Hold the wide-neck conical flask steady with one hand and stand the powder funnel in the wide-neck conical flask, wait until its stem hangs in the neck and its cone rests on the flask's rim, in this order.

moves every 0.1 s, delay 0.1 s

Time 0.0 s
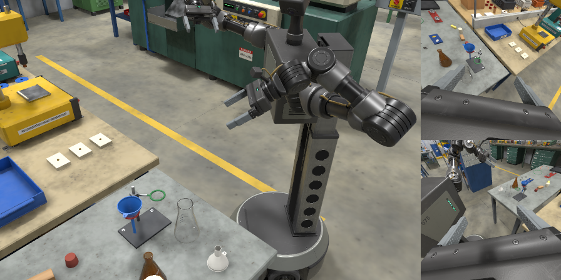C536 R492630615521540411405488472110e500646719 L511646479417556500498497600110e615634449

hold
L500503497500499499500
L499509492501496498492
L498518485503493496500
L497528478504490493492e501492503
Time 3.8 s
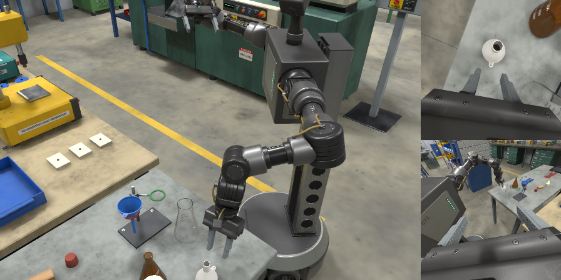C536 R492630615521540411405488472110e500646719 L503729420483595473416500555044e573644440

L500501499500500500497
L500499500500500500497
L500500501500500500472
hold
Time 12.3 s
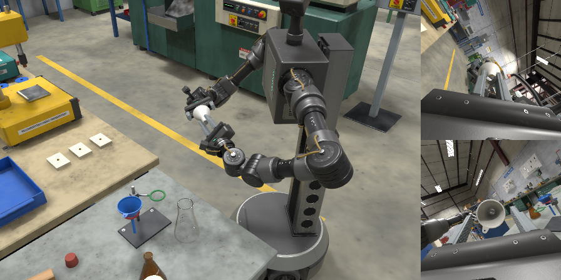C536 R491677534509465407409534478083e509724653 L493676522454480587562423515020e579660438

R501497494
R500499497
hold
hold
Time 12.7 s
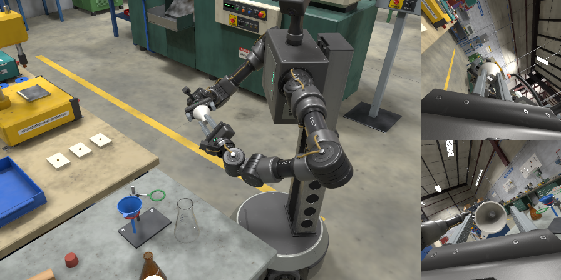C536 R491676531509465407409534478083e508723650 L493676523454480587562423515020e579660438

R500500501500500500475
hold
hold
hold
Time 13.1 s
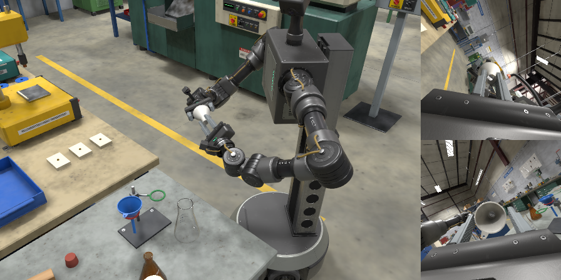C536 R491676531509465407409534478066e508723650 L493676523454480587562423515020e579660438

R500500500
hold
hold
L501499500500500500516
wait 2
L500500501
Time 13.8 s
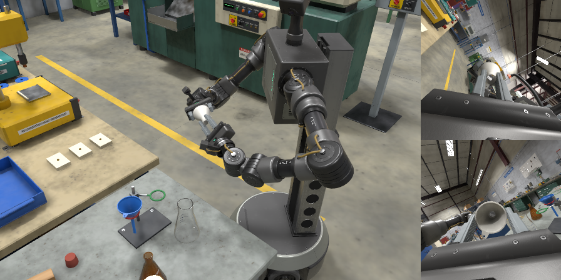C536 R491676531509465407409534478064e508723650 L493676522454480586562423515026e579660438

hold
hold
L502501496500500500510
L506502490
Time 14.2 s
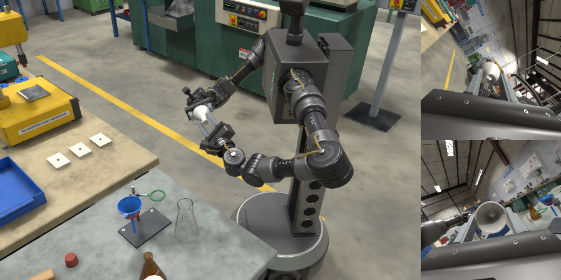C536 R491676531509465407409534478064e508723650 L493676523454480586562423515036e579660438

L510505480499500500520
L514508470498499501500
R500499500501500501500 L514511462495496502513e530492502
R500499501504500501500 L509515458490492502500e533491504
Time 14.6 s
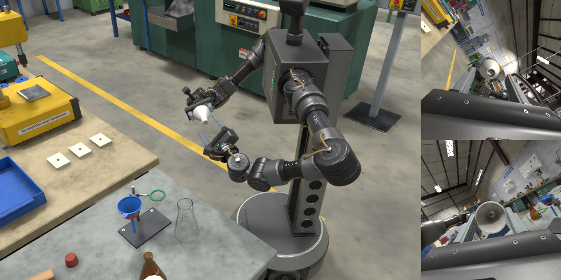C536 R491676531509465407409534478064e508723650 L496678515454481587562424516066e585658439

R500499503508500502500 L503516458486490503503e530491505
R499500505512499504500 L501516461484489503500
R498499506515499505500 L499515463484489503500
R498499506517499506500 L498516463484489503500
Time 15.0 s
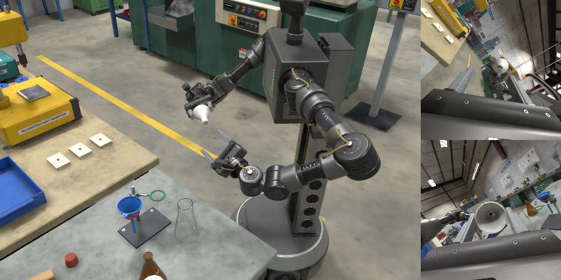C536 R491676532510475404408533481064e504719653 L499685498443493582562431537076e597654440

R498499506519499506500 L498516462484488504505
R498500506519498506500 L499515462484488504500
R498499507519498506500 L500515462484489503500
R498499508519498506500 L500515462485489503500
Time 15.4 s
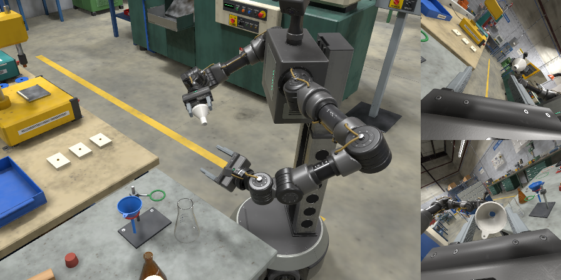C536 R490676534513501401405530488064e493704658 L498691482430508571557445562081e604650442

R498499508520499506500 L499515461485488503504
R498500508520499506500 L499514461484488503500
R498499508519498506500 L499514461484488503503
R498499509519498506500 L500514460484488503500
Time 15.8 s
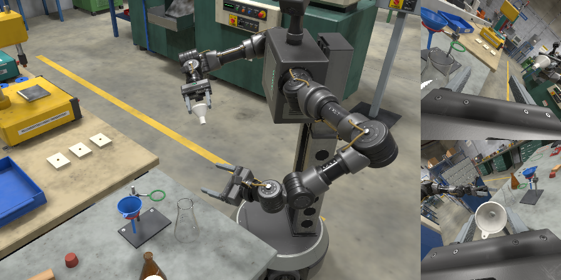C536 R489676537514529405403524493064e484684658 L498697466419518556547464580085e607647444

R498499509520499506500 L499514462485489504500e504503501
R498498509520499506500 L498514465485489503500
R497498510520499506500 L494514473486490503500
R497499510519498506500 L490514484488491502500
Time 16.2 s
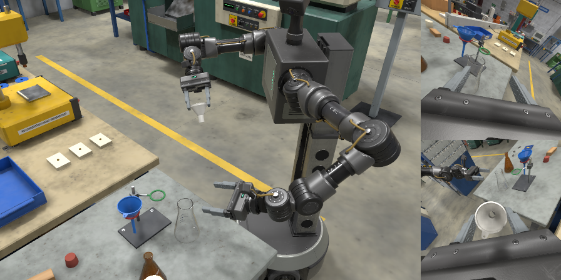C536 R488675541512555417402517497064e481662654 L497703450411525538535485593088e608647444

R497498511519498506500e506446486 L487512493491493502503
R497498511519498506500e511438486 L488509499494495501500
R497497511519499507500e516437484 L491505501497497501500
R497497510519499507500e520443480
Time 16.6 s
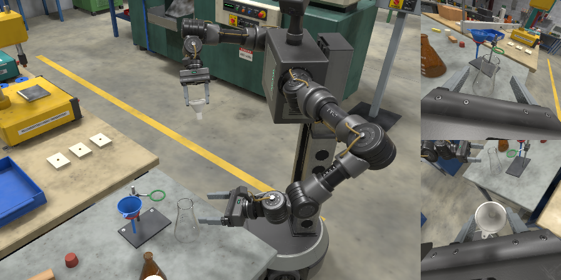C536 R487675545509576435401510498064e483640649 L493708446407526525526499597091e605649443

R498497509517499506500e521452479
R498497508514499504500e520461482
R498498507511499503500e517471486
R498498506508499502500e514479489
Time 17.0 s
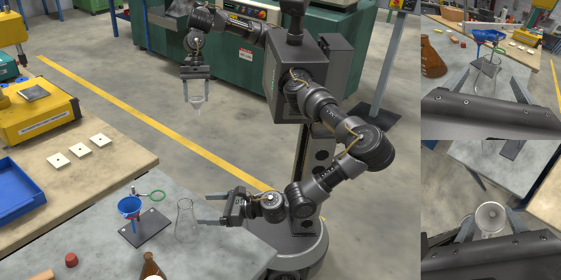C536 R486674549503589455400502498064e492620641 L492709446406526524524500597091e604649442

R499499504504500502500e509486494
Re504494498
hold
R500499500500500500500
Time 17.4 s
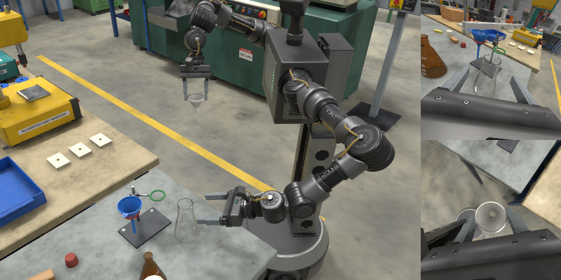C536 R485673550500593462400500498064e496613638 L492709446406526524524500597091e604649442

hold
R500500500
L499500501500500500495
L494502502
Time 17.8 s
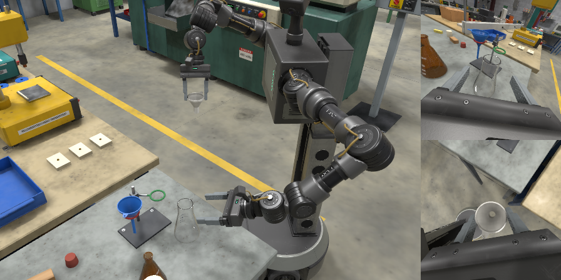C536 R485673550500593462400500498064e496613638 L492709446406526524524500597091e604649442

L487504503499500500491
L479506505
L474507506500500500495
L474507506
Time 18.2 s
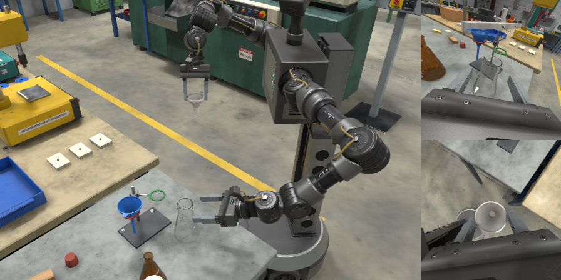C536 R485673551500593462400500498064e496613638 L487710447406526523524501597078e600651441

L478505505
L484504504
L489502504500499501497
L493502502
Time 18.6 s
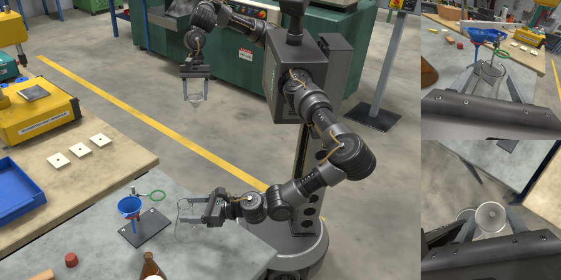C536 R485673550500593462400500498064e496613638 L477713449406526524525500597073e592655439

L495501502500500500500
L497501501
hold
hold
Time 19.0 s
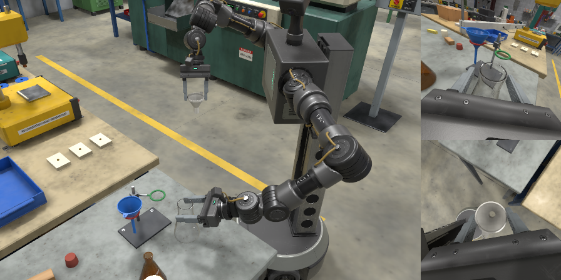C536 R485673550500593462400500498064e496613638 L475714450406526523524500597070e590656439

L501499500500500500473
hold
hold
hold
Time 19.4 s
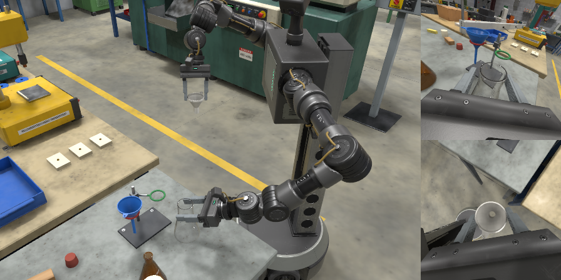C536 R485673550500593462400500498064e496613638 L475714450406526523524500597057e590656439

hold
hold
L500500501500500500491
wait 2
L500500500
L500499500
L500493500
L501485501
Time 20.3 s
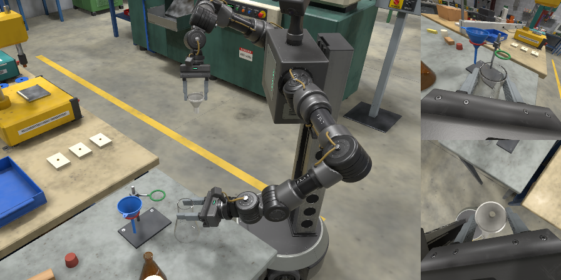C536 R485673550500593462400500498064e496613638 L475714450406526523524500597051e590656439

L506475507499502500500
L513471516499506500500
L516475532500510500500
L514485546501514500500e513495503
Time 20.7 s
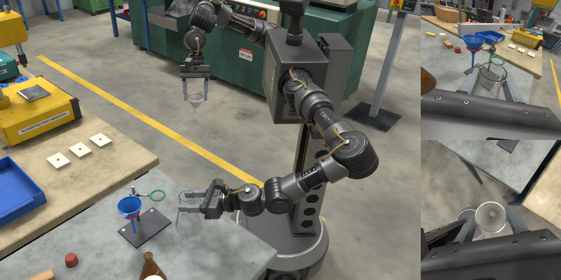C536 R485673550501593462400500498064e496613638 L477705453407526526527501596051e596652440

L509493554500516500500e501502500
L503497557500517501500
L500499559500517500500
L501501559500517500500
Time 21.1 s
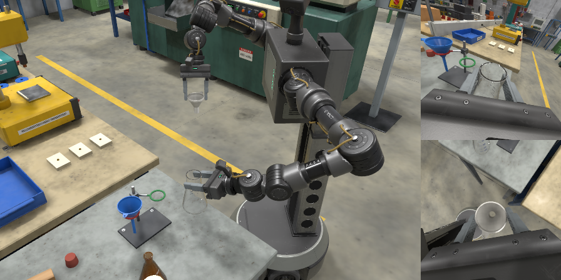C536 R485673550500593462400500498064e495613638 L482701473414526545547501588051e597651441

L501499559500516500500
L502499558500516500500
L502499558500516500500
L501500558500516500500
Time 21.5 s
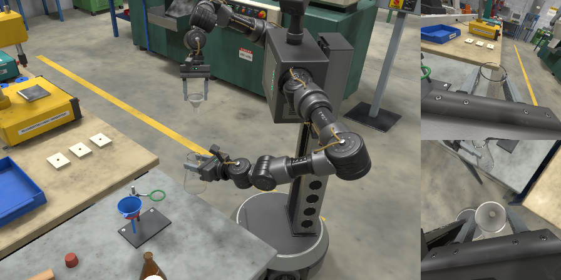C536 R485673550500593462400500498064e495613638 L482701497427526563566501576051e589654439

L501500557500516500500
L502500557500516500500
L502499557500516500500
L502499556500516500500
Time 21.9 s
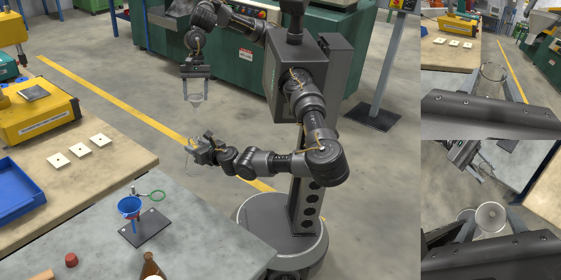C536 R485673550500593462400500498064e495613638 L483701521443526578581501558051e575660439

L502499553500515500500
L502500550500514500500
L502499544500513500500
L502500535500510500500e466507510
